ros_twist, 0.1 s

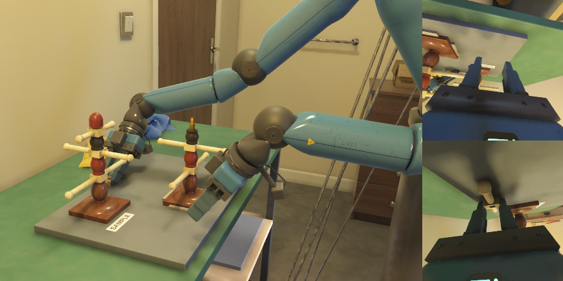R 628 62 39, 6 70 -71, -100 9 0, 27. L 311 230 102, 59 0 -81, 0 100 0, 42. Base. Camera 66 898 480, 31 -90 -32, -94 -34 4

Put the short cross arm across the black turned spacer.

right_twist: {linear: {x: -0.002, y: -0.017, z: 0.075}, angular: {x: 0.00, y: 0.00, z: 0.00}}
right_gripper: {position: 0.000}
left_twist: {linear: {x: 0.000, y: 0.000, z: 0.000}, angular: {x: 0.00, y: 0.00, z: 0.00}}
left_gripper: {position: 0.042}
cmd_vel: {linear: {x: 0.000, y: 0.000}, angular: {z: 0.00}}
